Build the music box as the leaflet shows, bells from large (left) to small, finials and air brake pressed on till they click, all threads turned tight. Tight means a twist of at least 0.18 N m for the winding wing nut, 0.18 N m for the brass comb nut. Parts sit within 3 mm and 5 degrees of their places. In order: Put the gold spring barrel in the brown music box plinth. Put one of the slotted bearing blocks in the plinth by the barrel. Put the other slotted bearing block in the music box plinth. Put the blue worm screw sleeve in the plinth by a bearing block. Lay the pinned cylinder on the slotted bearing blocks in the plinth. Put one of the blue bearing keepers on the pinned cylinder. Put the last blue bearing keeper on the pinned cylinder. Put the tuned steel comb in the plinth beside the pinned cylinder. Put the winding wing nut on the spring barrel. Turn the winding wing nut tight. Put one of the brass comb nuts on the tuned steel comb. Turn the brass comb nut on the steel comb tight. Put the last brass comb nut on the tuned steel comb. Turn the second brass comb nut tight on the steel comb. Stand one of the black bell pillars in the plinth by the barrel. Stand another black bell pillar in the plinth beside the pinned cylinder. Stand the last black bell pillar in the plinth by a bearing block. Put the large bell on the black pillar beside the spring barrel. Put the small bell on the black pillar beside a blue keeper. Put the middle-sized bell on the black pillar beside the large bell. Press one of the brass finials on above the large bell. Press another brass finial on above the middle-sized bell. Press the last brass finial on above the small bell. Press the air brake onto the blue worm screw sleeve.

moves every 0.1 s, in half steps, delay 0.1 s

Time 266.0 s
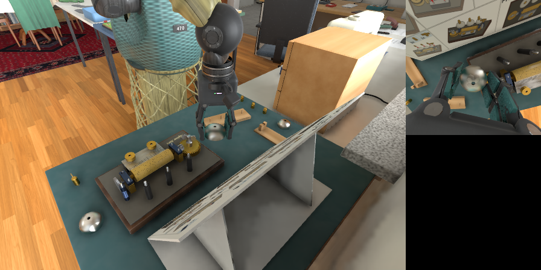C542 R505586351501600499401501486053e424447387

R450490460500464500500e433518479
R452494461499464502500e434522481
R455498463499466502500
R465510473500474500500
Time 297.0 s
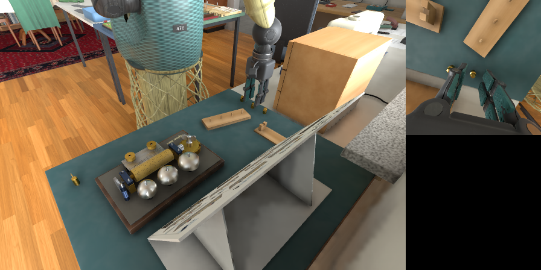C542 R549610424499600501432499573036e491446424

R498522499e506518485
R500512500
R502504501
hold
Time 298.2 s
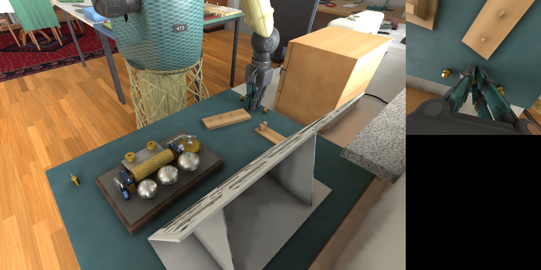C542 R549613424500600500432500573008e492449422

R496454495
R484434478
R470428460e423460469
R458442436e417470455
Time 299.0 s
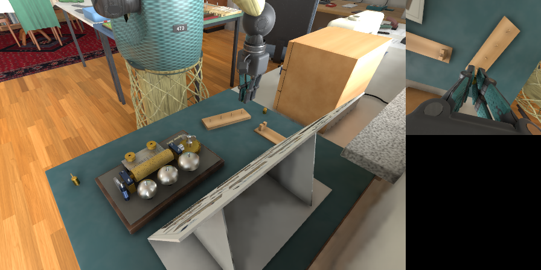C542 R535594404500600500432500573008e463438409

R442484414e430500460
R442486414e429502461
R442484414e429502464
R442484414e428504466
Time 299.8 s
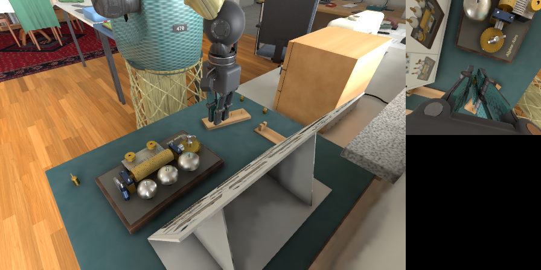C542 R508587365500600500432500573008e430441392

R444486415498500499500e435514476
R444488415e438516479
R449494421e448520479
R464508445e473520482
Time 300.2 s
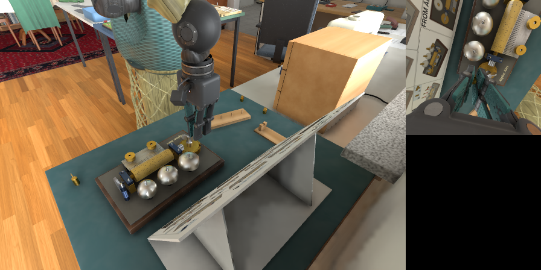C542 R496585347501600500432501573008e416446387

R480520470e494516485
R494522491e506510492
R500514497e508506496
R500508500e504502498
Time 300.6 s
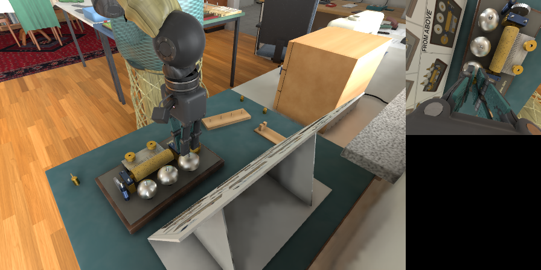C542 R492589340501600500432501573008e415449385

R502504501e502502497
hold
hold
R499500502
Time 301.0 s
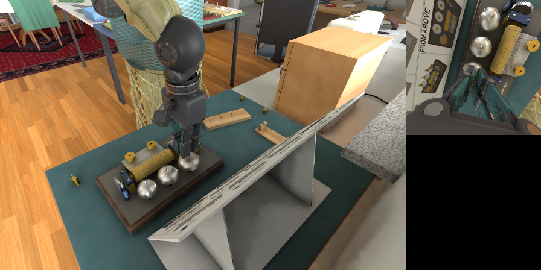C542 R492589340501600499432501573008e415449384

hold
R500500500
R503500500
R504502501
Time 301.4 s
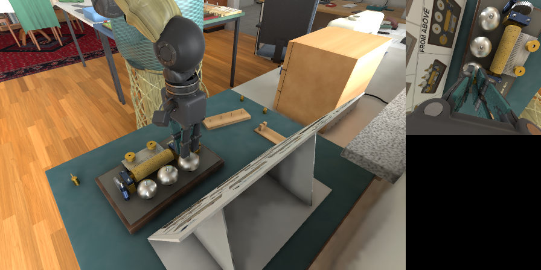C542 R492590340501600499432501573008e415449384

R503506502
R502510501
R500512500
R500510500
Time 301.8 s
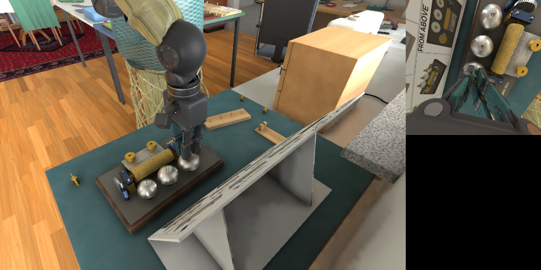C542 R492592341501600499432501573008e417450384

R500510500
R500510500
R502510501
R502512501
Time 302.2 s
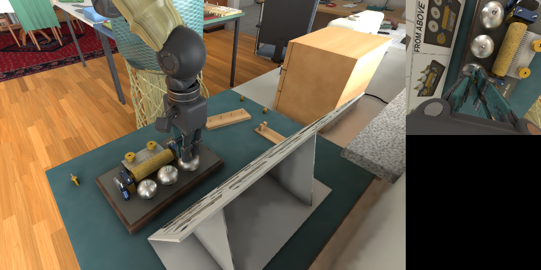C542 R492593341501600499432501573008e418450383

R500518500
R500522500
R501500498
hold
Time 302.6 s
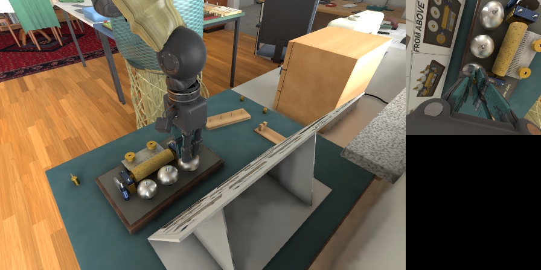C542 R492593341500600499432501573008e418450383

hold
hold
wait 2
R502496501
R500494500
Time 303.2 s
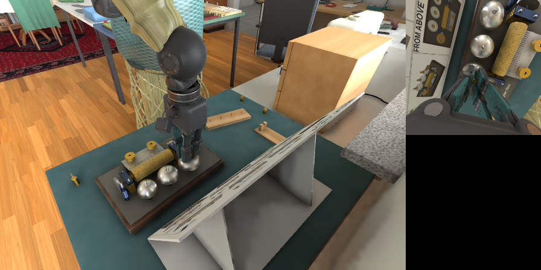C542 R492593341501600499432501573008e418450383

hold
hold
R502498501
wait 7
R500500500500500500510
hold
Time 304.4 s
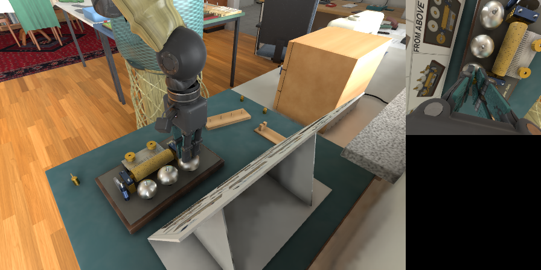C542 R492593341501600499432501573009e418450383

hold
hold
R502494501
R502476501
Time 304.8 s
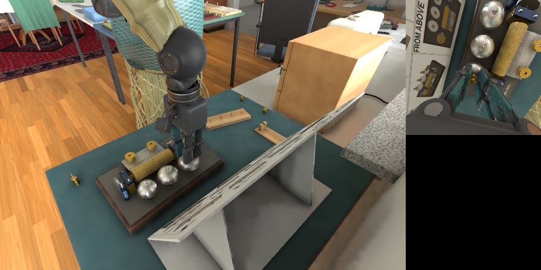C542 R492593341501600499432501573018e418450384

R500458503
R502452507
R512458517500500500518e492480517
R537476541500496500500e518484516
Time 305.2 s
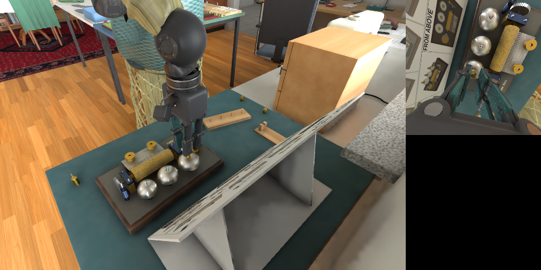C542 R493585342501600499432501573018e416445388

R557494563499494502500e544484518
R568500576500492503500
R571502579502492501500
R570504580501492498500e564488521
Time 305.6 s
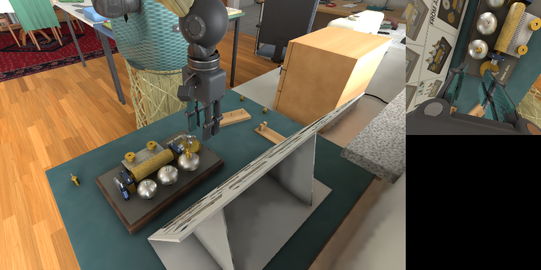C542 R507583358500600499428501570036e428441392

R568506579500492500500e560492520
R568504579500492500500
R570504580501492498500
R571504579501492498500e562496524
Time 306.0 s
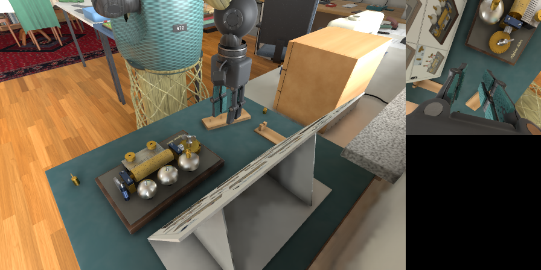C542 R523584375500600499424501565036e443439398

R569504577500492500500e562500524
R569504577500492500500e562502527
R568504579503492500500
R570504580503492500500
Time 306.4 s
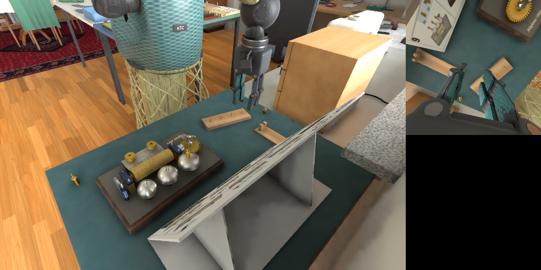C542 R538585393500600499420500560036e457439404

R569508577500492500500e566506532
R568516576500492500500e566512529
R563528573501492498500e567520528
R549550557501494498500e570530520
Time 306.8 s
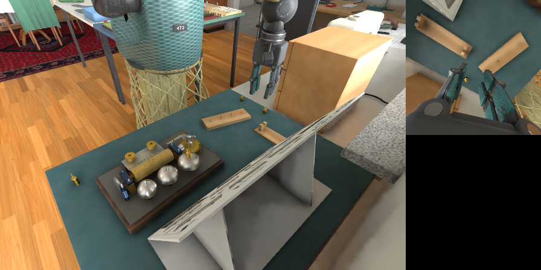C542 R553589409499600499417500555036e473442412

R534568538e566538512
R518564519e549536502
R505548504
R498528499
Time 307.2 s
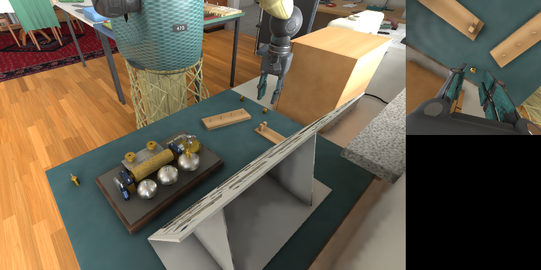C542 R558601415499600500416500554036e485449413

R499516502
R499510502
R500506500
hold
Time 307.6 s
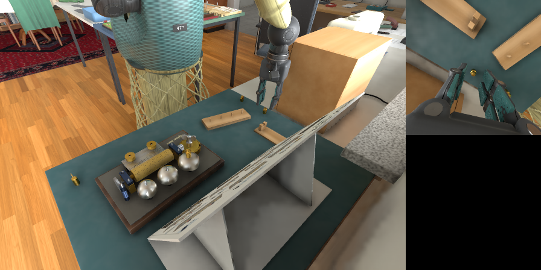C542 R558605415500600500416500554036e486451413

hold
hold
R500502500
R500508500500498500500
R499512502
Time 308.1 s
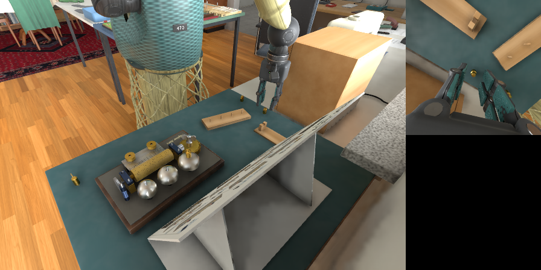C542 R558606415500600500415500553036e487451413

R500512500
R500510500
R500510500
R500510500
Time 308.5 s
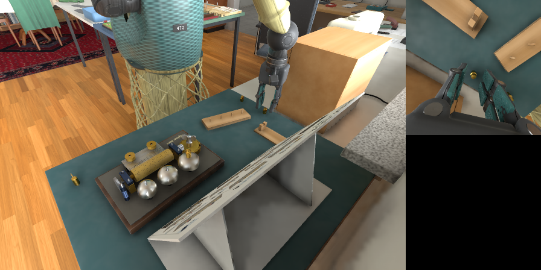C542 R558608415500600500415500553036e488453413

R502510501
R502510501
R500510500
R500512500
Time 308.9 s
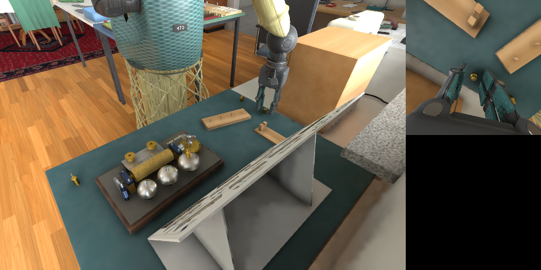C542 R558610415500600500415500553036e490454413

R499512502
R499510502e504508495
R500510500
hold
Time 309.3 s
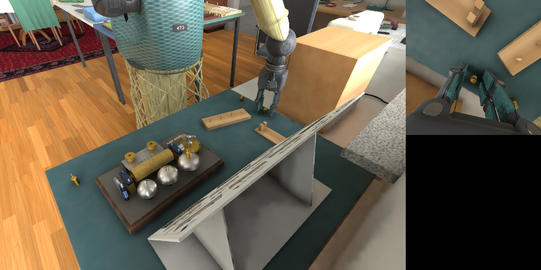C542 R558613415500600500415500553036e491456412

hold
R500498500500500500464
hold
hold
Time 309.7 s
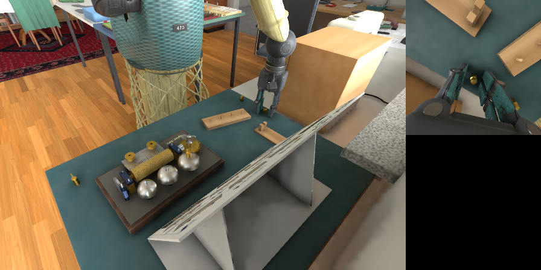C542 R558613415500600500415500553011e491456412

hold
hold
hold
hold
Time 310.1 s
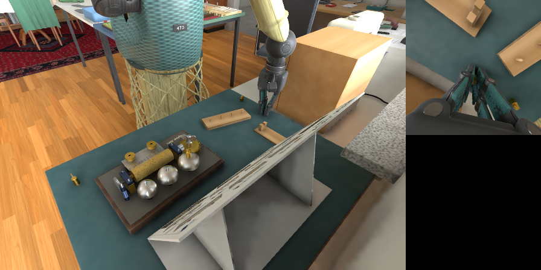C542 R558613415500600500415500553008e491456412

hold
R500484500
R500466500
R499456502
R499456502e473478500
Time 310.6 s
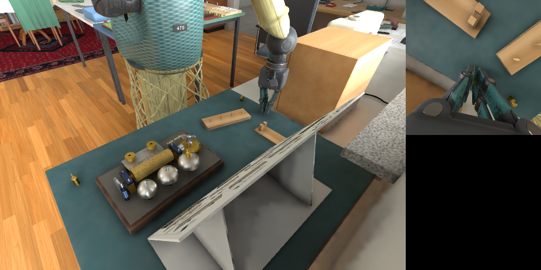C542 R558608415500600500415500553008e488452413

R500456500e471478498
R500456500e474478498
R502454501e474478501
R500456500e474478501
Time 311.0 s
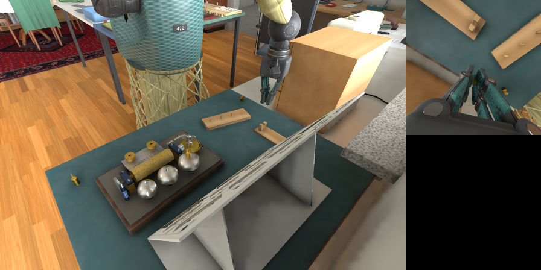C542 R558597415500600500415500553008e482447413

R497458498e473480500
R495456494e471478498
R492456491e468480496
R487462488
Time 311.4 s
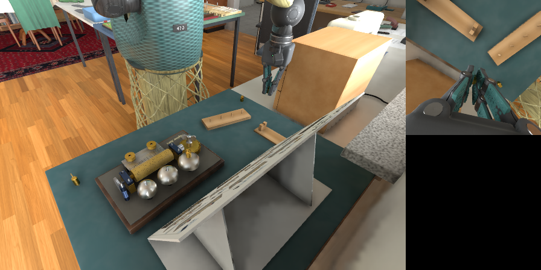C542 R557589414500600500415500553008e475442413

R481468478
R474472471
R458480456e450490477
R446486439e440494467
